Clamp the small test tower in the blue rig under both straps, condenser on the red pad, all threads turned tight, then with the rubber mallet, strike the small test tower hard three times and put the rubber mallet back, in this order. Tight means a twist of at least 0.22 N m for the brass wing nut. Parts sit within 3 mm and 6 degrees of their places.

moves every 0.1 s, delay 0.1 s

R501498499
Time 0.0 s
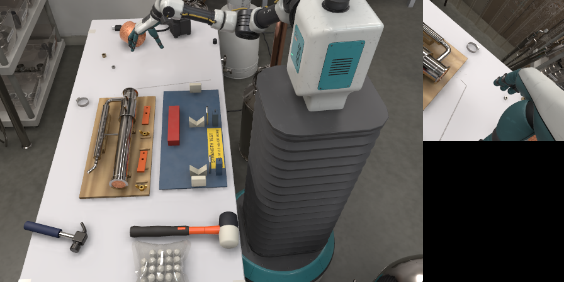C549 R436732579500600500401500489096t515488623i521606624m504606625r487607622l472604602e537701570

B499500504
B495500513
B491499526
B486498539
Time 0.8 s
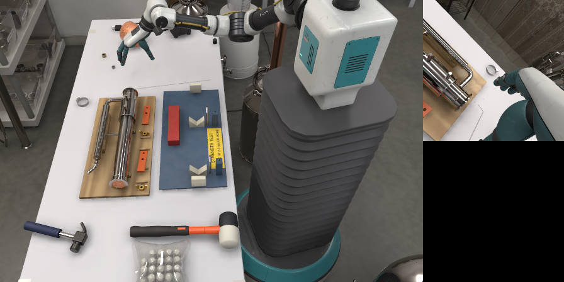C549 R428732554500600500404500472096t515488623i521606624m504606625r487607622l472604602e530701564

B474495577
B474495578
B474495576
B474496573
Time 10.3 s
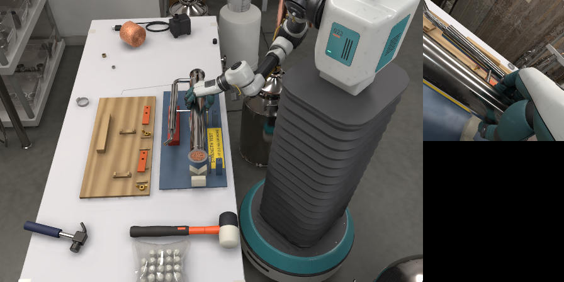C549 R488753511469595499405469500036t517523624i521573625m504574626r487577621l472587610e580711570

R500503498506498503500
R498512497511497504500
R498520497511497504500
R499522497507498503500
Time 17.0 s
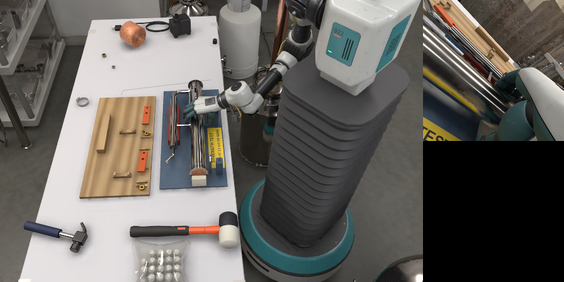C549 R487771510465593511407465491065t514505624i521585625m504584625r487585621l472587609e585718559

Rt501500500i500495500m500495500r500495500l500495500
Ri500495500m501500500r500495500l500495500
Ri500495500m500501500r500495500l500495500
Ri500495500r500495500l500495500
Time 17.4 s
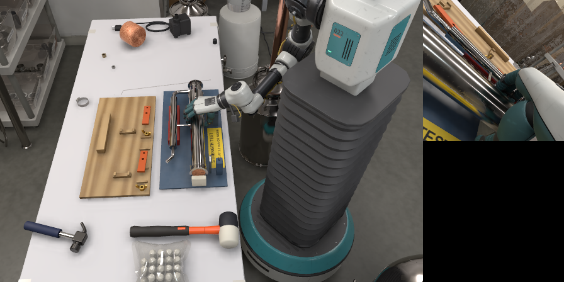C549 R486771510465593511407465491061t515504624i521578625m504581625r487578621l472580609e585718559

Ri500496500r501500500l500495500
Rt500503500i499500500l500498500
Rt501515500i500496500m500497500r500499500
Rt502527498i500490498m500494499r500497500
Rt502534496i500485497m500492499r500496500l500498500
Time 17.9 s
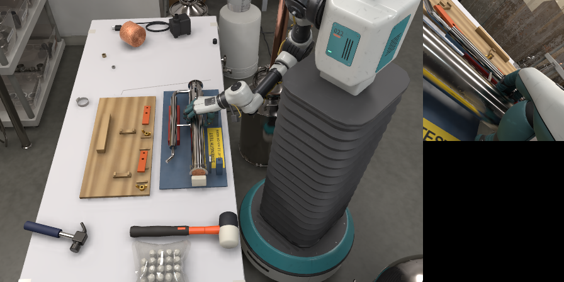C549 R486771510465593511407465491056t516507624i521575625m504580625r488577622l472577609e585718559

hold
R500498499t500532493i499482496m501489498r500496499
R501497498t500524493i499480495m501486497r500495499l500497500
hold
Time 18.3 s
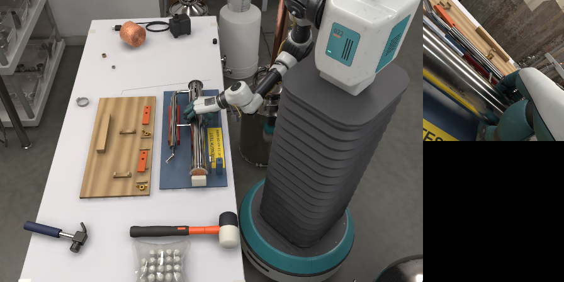C549 R486771510465593511407466491039t518521624i521572625m504578625r488575622l472576609e585718559

R501498497m500487498
R502499497
hold
hold
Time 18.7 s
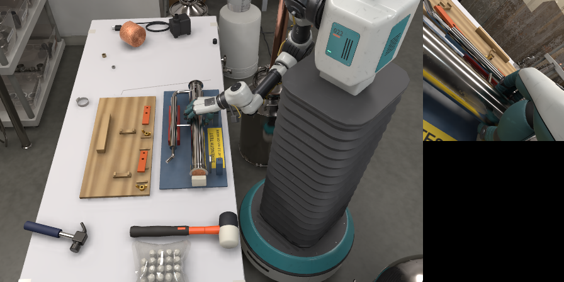C549 R486771510464593511407465491038t517521624i521571625m503577626r488574621l472575609e585718558

hold
Rt500513498i500491499m501494499r500498500
Rt500501500i500500501m500500501r500500501l500501500
Rt500498500i500502500m500502500r500502500l500502500
Rt500496500i500504500m500504500r500504500l500504500
Rt499490500i500512499m500509499r500506500l500512500
Rt498490500i500513499m501509499r500509500l500510500
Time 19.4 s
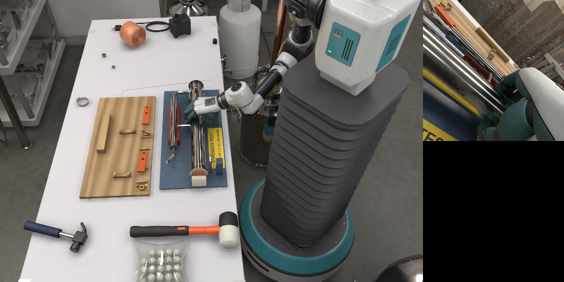C549 R487771510464593511407465491046t517517624i521575626m503580626r487577622l472578609e586718558

Rt498493500i500508499m501503499l501506500
Ri500502500l501501500
Rt498498500r500501500
hold
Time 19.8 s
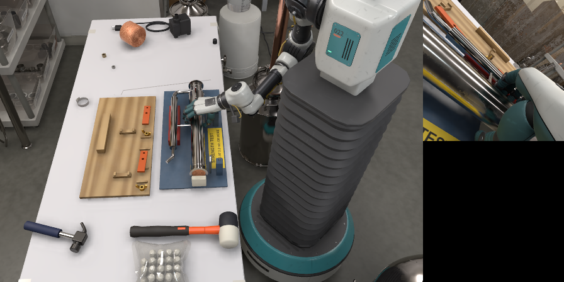C549 R487771510465593511407465491061t516509624i521585625m504585625r487585622l473587609e586718558

Rt498499500
Rt497499500
hold
Rt497500500
hold
Rt498505500i500495500m500495500r500495500l500495500
Rt499505500
Ri500495500m500495500r500495500
Rt499504500i500495500m500495500r500495500l500496500
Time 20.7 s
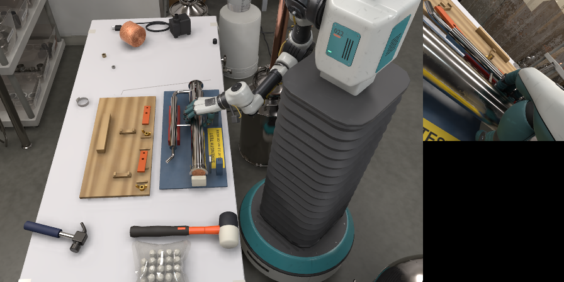C549 R487771510465593511407465492055t516511625i521581625m504581625r487581622l473582609e586718558

Rt499504500i500495500m500495500r500495500l500496500
Rt499504500i500495500m500501500r500494500l500496500
Rt499504500i500495500m500501500r500494500l500496500
Rt499504500i500495500r500499500l500496500
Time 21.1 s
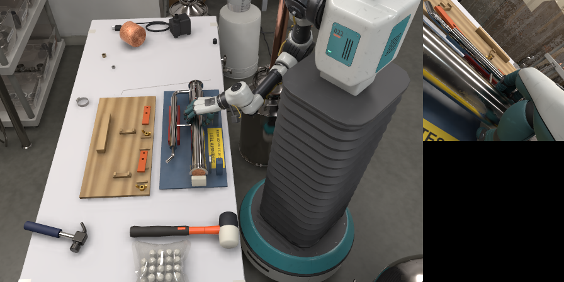C549 R486771510464593511407465491048t516515625i521575625m504580625r487576622l473578609e585718558

Rt499505500i501500500l500496500
Rt499505500i500501500l500501500
Rt499505500
Rt499505499i500496500m500499500r500498499l500501500
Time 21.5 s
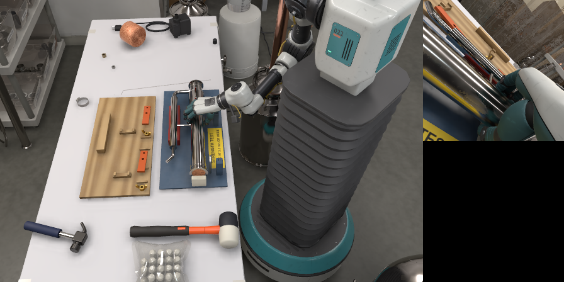C549 R487771510465593511407465491043t516520625i521575626m504580625r487576622l473577609e586718558

Rt500516496i500490498m500495499r500497499
Rt501526492i500484496m500492498r500495499
Rt501528491i499484496m500492498l500499500
R500497498t501528491i499484496m500491498l500498500
R500496498r501495499
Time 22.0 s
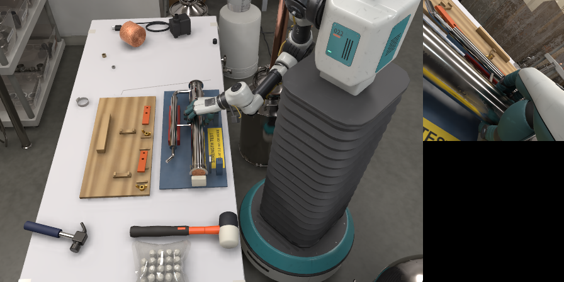C549 R486772510464593511407465491038t516523624i521572625m504579625r487576622l473577609e586718558

R500496497
R500497497
R501498497
hold
hold
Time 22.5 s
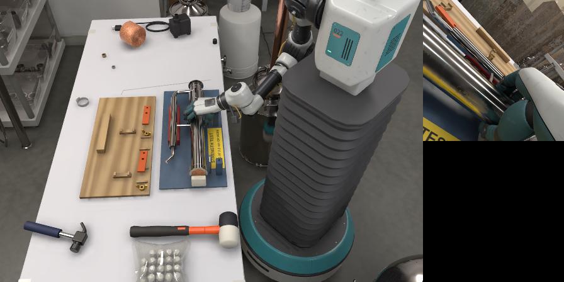C549 R486772509464593511407465491038t516523624i521572625m503579625r488575621l473576609e586719558

hold
R502489498t500514497i500492499m501496500r500498500l500499500
R504480497t499500500i500499500m500499500r500499500l500501500
R506468496t500498500i500502500m500502500r500502500l500502500
R507460496t500498500i500504500m499506500r500504500l500505500
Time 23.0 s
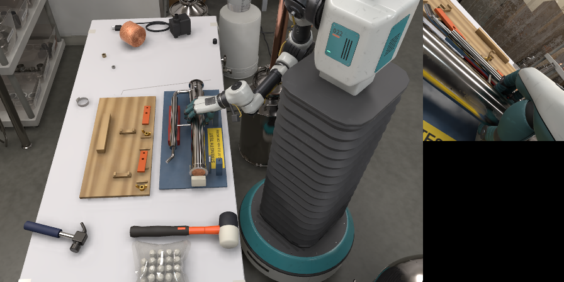C549 R487768509465593511406466491044t516517625i521574626m504577625r487576622l473577609e586718558

R506459497499500499500t500496499i500509499m500511500r500510500l500510500
R502464499498501496500t499493499i500509500m500506500r500508500
R495469499496501492500t499493500m501501500
R488473499495501489500
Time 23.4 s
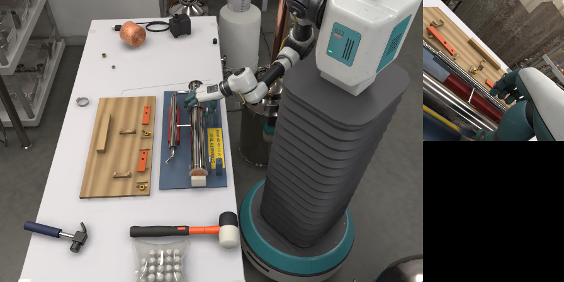C549 R489753508467594509406468493059t516511624i521583625m503587625r487584622l473587609e586717561

R485477499494501487500i500501500
R485479499494501486500
R490484499495501490500
R496492498498500495500
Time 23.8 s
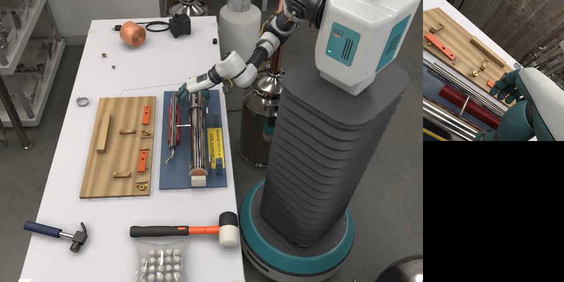C549 R484745508484599501401484495061t515509624i521584625m504585625r487585622l473587609e566709573

hold
hold
hold
hold
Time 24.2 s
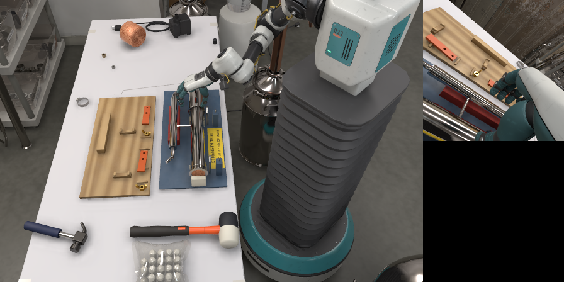C549 R484744508486599499401486496061t515509624i521584625m504585625r487585622l473587609e559705576

R499499499
R499500499
R499500498
hold
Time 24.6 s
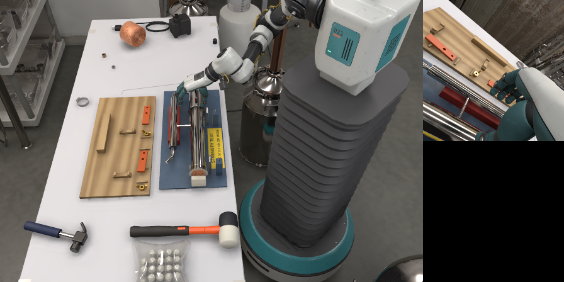C549 R483744508486599500401486496061t515509624i521584625m504585625r487585622l473587609e559704577

hold
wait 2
Rt500497501i499505501m500492498r500497500
Rt500490501i497512501m500478487r500479493l501489501
Rt500483500i496514500m501462466r501462476l505464492
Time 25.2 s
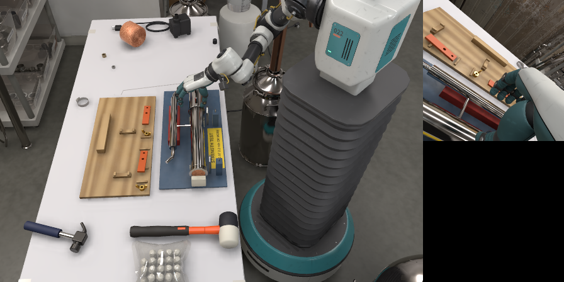C549 R483744508486599499401486496061t515508625i521586626m504583625r487585622l473587609e559705576

Rt500483498i495513498m502469459r503461453l506452468
Ri497510497m502484469r503479456l504467455
Ri498506498m501496485r502493474l503488463
Rm500498493l500501481
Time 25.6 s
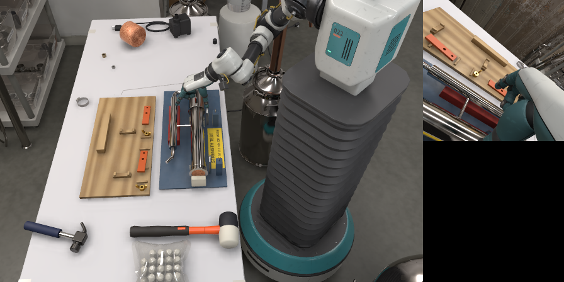C549 R483744508486599500401486496070t515489623i516604624m506544581r490541573l478537572e559705576

Rm500500495r500500498l501500495
Rm500500496r500500496l500501496
B500499502
Rr500500498l500500499 B501497510
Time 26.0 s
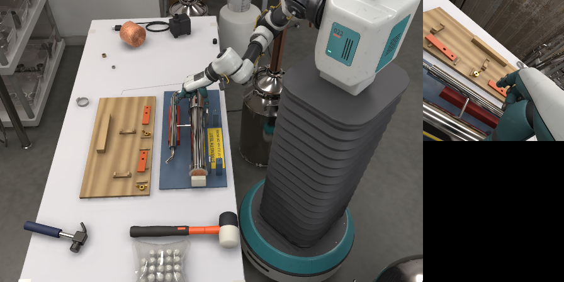C549 R483744508486599500401486496072t515488623i515606624m506544575r490540569l479538561e559705576

Rr500500499l501500500 B501493524
B502488539
B503483553
B504479563
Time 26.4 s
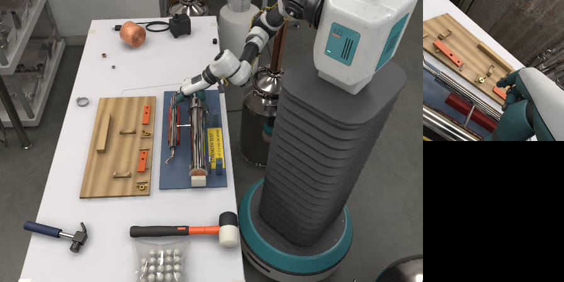C549 R479744500486599498402486488072t515488623i515606624m506543574r490540566l479539560e546704574

B505477571
B505477574
B505477574
B505478570
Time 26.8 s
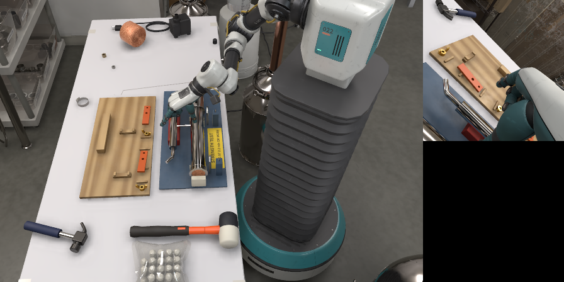C549 R471744482487599496406486470072t515488623i515606624m506543574r490540566l479539560e527705567

B504480564
B503483555
B502487543
R502499499 B502491529
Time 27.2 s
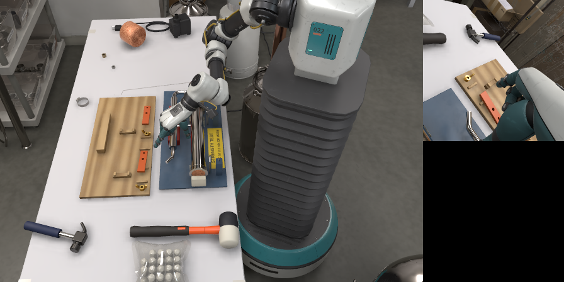C549 R468744461488599494413486453072t515488623i515606624m506543574r490540566l479539560e507705556

B501496513
hold
hold
hold
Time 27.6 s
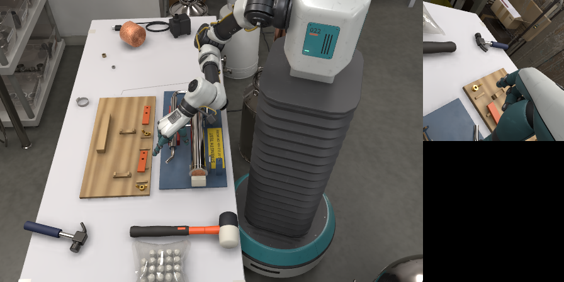C549 R468744455488599493416486448072t515488623i515606624m506543574r490540566l479539560e502705552

hold
hold
hold
hold
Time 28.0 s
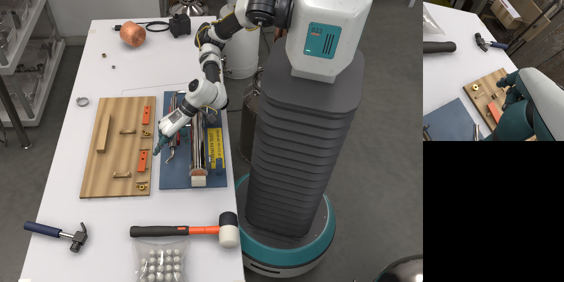C549 R468744455488599493416486448072t515488623i515606624m506543574r490540566l479539560e501705552

hold
R491502484501486501500t500504501i500495501
R479507470502471502500t500511501i500488502
R471510462503462503500t500512501i500485500
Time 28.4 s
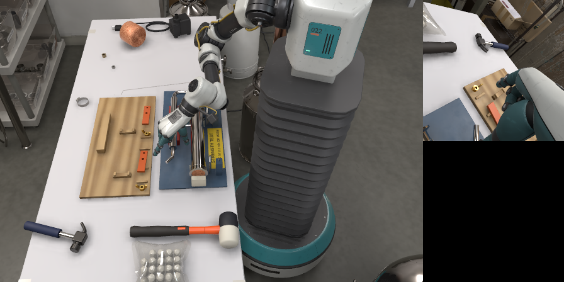C549 R467745454488599492418486444070t515489623i515604624m506543574r490540566l479539560e499703552

R471510462502462502500t500512499i500486494
R475507465501466502500t500510493i500488487
R479505470501470502500t500512486i501488484
R482504474501472502500t500511484i500494490
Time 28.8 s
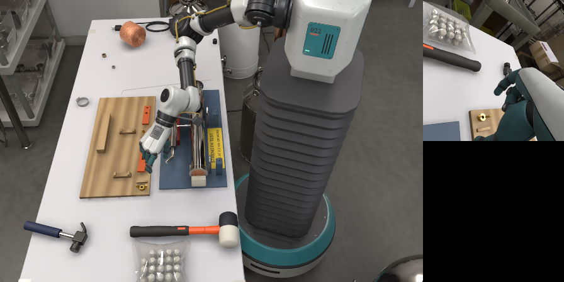C549 R455749439490599490459487410041t516507621i515582616m506543574r490540566l479539560e481691543

R483505480501473502500t500505491i501497495
R483505484500473502500i500501500
R484505489501474502500t500504500i501497499m500500499r500500499l500500499
R486505493501473503500t500501500i500500499m500501500
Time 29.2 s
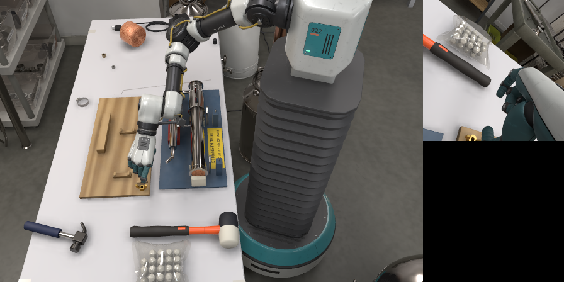C549 R449751432491599489490488401031t516514609i516578608m506543574r490540566l479539560e478692537

R489505497501472502500t500505499i500496499m500500498r500500498l500500499
R490506502501470502500t500499499i500500499m500500501r499500500l500500501
R490506506502468502500t500501499i500496499m500500499l500501500
R491507511502465503500t500504499i501494498m500500497r500500497l500500498
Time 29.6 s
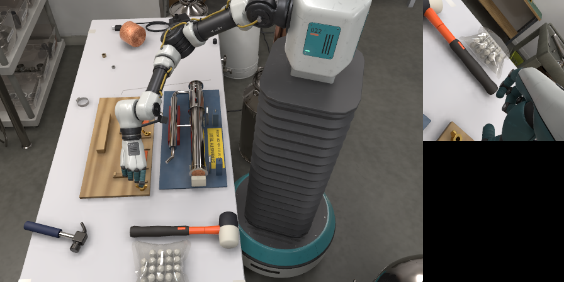C549 R442755431493599487532490406027t516517608i516575607m506543574r490540565l479539559e474692526

R492507518502463503500i501495499r500500497
R494507527502462503500t500499499i499504501m500500502r500500501l500500501
R497508536502461502500r500500502l500500502
R499508542502462502500i499505501r500500502
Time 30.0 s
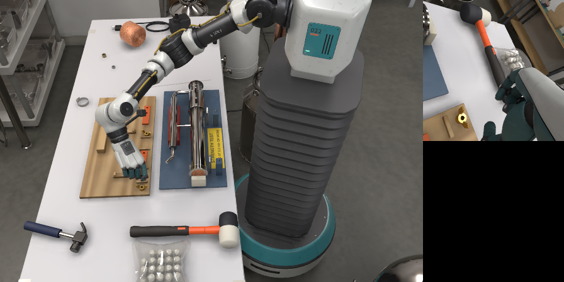C549 R439758437495599487569494428022t516521607i517571606m506544571r490540564l479539558e473693518

R499508547502462503500r500500501
R499508549503461503500
R499508549503461503500t501500500
R500506540503468503500
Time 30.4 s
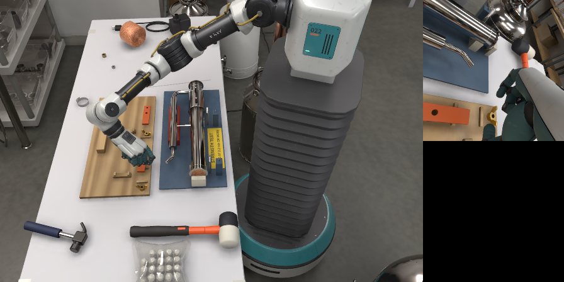C549 R439762457500599487597497477028t516517607i516576607m506544574r490540566l478539559e473693514

R500503524502482502500
hold
R501499502501499501500
hold
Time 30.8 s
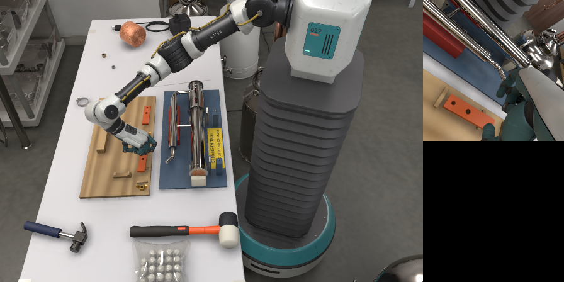C549 R438763465501599489600499499028t516518607i516576607m506544574r490540566l478539559e473694514

hold
hold
hold
R502498501
R503497502
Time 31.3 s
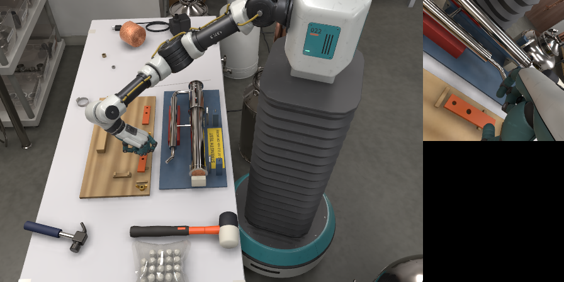C549 R438763465500599489600500499028t516518607i516576607m506544574r490540566l478539559e473694514

hold
hold
hold
R501514501
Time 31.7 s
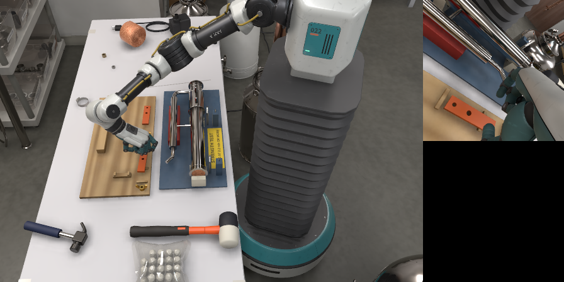C549 R439763466500599489600500499028t516518607i516576607m506544574r490540566l478539559e473693515

R501528501
R503535500
R502529498
R502520499
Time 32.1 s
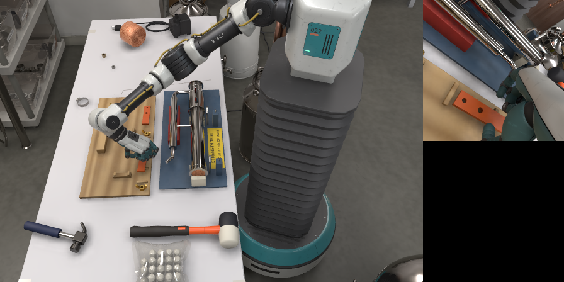C549 R439774466500599489600500499028t516518607i516576607m506544574r490540566l478539559e476698509

R502513499
hold
hold
hold
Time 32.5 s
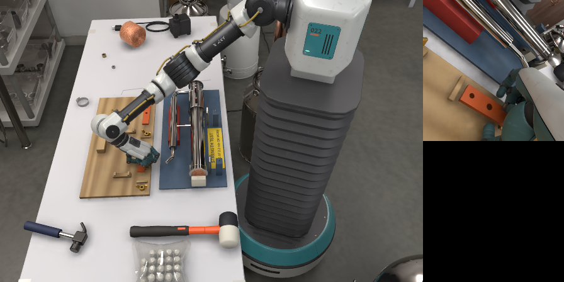C549 R439779465500599489600500499028t516518607i516576607m506544574r490540566l478539559e478700502

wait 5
Rt500505499i500495500
hold
Rt500505500i500495500
Ri501495500
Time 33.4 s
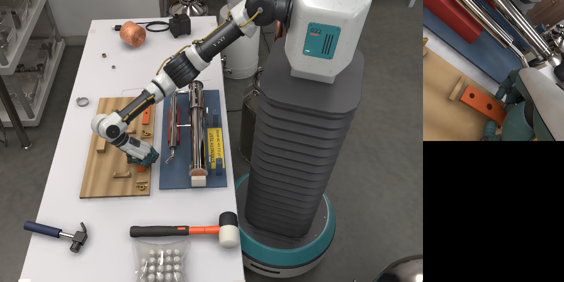C549 R439779465500599489600500499022t516522606i517572607m506544574r490540566l478539559e478700502

Ri500495500
Rt500498500i500495500
Rt500495500i501495500
Rt500496500i501495500
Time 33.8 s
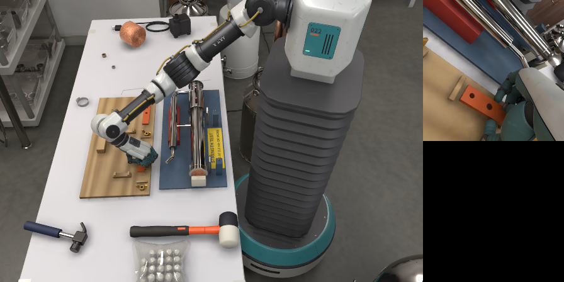C549 R439779465500599489600500499018t516522607i517566608m506544574r490540566l478539559e478700502

Ri501495500
Rt500502500i500499500
Rt501508498i501496497m500500498r500501498l500500499
Rt501514496i501490494m500500497r500500497l501500497
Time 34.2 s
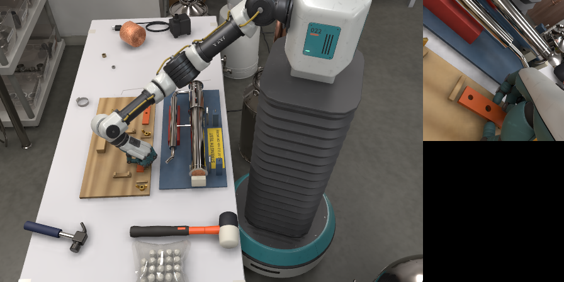C549 R439779465500599489600500499018t516521607i518562608m506544574r490540566l478539559e478700502

Rt502517494i503486492m500500497r500500497
Rt501515495m500500497r500500497l501501497
R502495501t501516494i503484492m500500497r500500497l501501498
R502490501i499483492m500500497r500500497l500500498
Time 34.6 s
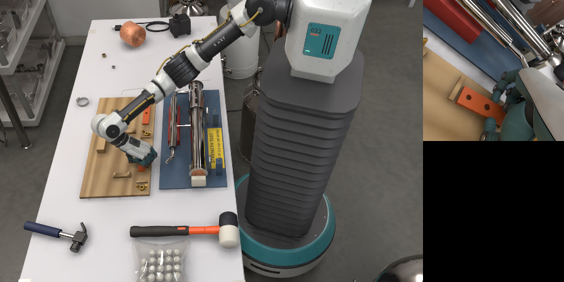C549 R439779465500599489600500499012t518526607i523562607m506544570r490540562l479540556e478700502

R502480501t501514493i497483490m500500497r500500497l500500498
R501468500
R501457501t502514492i497482489m500500497r500501497l500501498
R501449500
